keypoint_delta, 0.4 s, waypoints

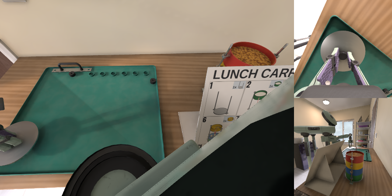R -408 376 116, 0 100 0, -59 0 81, 22. Base. Head -33 55. Camera 437, 0 82 58, 100 0 0

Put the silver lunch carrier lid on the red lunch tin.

R613431549499501507501501492 B500500500
